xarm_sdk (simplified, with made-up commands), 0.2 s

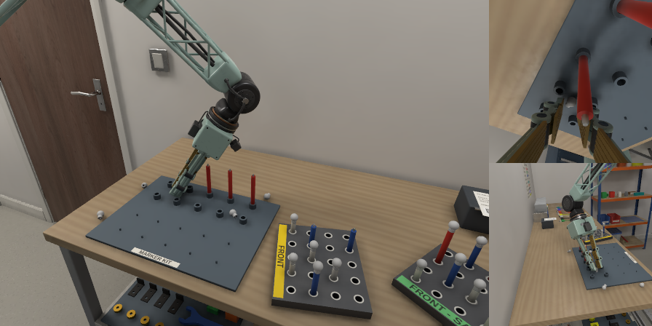R 714 83 43, -52 17 -84, -31 -95 0, 28. Base. Camera 639 -702 547, 30 82 -48, 94 -33 1
arm.set_servo_cartesian([713.7, 83.3, 42.9, 179.9, 33.1, -18.0])
arm.set_gripper_position(134)
base.move(0.0, 0.0, 0.0)

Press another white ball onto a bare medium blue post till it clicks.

arm.set_servo_cartesian([711.7, 83.6, 39.9, 179.9, 33.0, -18.1])
base.move(0.0, -0.1, 0.0)
